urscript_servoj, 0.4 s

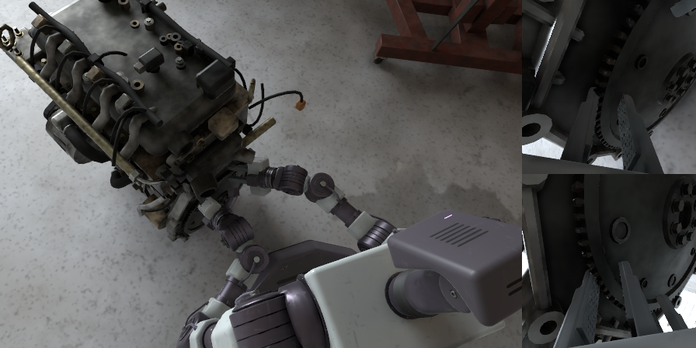R joints 11 -1 -27 84 -29 -32 -42, 530 128 294, 54 69 -49, -74 10 -67, 25. L joints 0 23 -48 112 67 -54 -68, 476 230 292, 76 24 -61, -44 -50 -75, 24. Torso joints 253. Camera 79 272 1416, 34 -20 -92, -32 -94 8
servoj([0.1988, -0.0157, -0.4694, 1.4733, -0.5058, -0.5607, -0.7391]) # right
rq_move(195) # right
servoj([-0.0005, 0.4012, -0.8366, 1.9622, 1.1670, -0.9343, -1.1871]) # left
rq_move(197) # left
set_torso([0.253])

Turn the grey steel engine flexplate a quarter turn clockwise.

servoj([0.1921, -0.0212, -0.5362, 1.4876, -0.3551, -0.6201, -0.8594]) # right
rq_move(255) # right
servoj([-0.0391, 0.4885, -0.8253, 1.9710, 0.9645, -0.8631, -0.8889]) # left
rq_move(255) # left
set_torso([0.251])
